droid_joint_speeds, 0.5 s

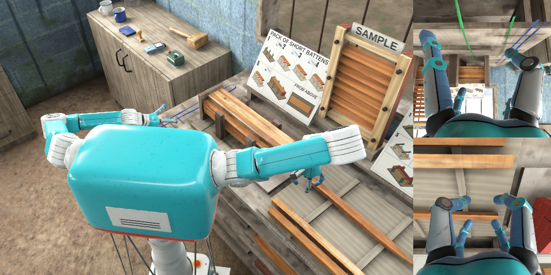R joints 26 124 -66 130 97 -43 16, 214 -521 956, 0 0 -100, 100 4 0, 56, tips 0 -35 123, 35 0 123, 0 35 123, -35 0 123. L joints 51 50 -68 113 32 -42 -2, 496 95 933, 56 -53 -64, 16 82 -54, 100, tips 0 57 123, 90 0 114, 0 -57 123, -90 0 114. Torso joints 506. Base. Camera -686 -357 2093, 69 16 -71, 16 -98 -6

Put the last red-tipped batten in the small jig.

[-0.33, 0.29, -0.83, 0.10, -0.14, 0.96, -0.52, 0.55, 0.000, 0.000, 0.000, 0.000, 0.000, 0.000, 0.000, 0.000, 0.000, 0.000, 0.000, 0.000, 0.00, 0.00, 0.00, 0.00, 0.00, 0.00, 0.00, 0.21, 0.000, 0.000, 0.000, 0.000, 0.000, 0.000, 0.000, 0.000, 0.000, 0.000, 0.000, 0.000, 0.000, 0.000, 0.000, 0.000]
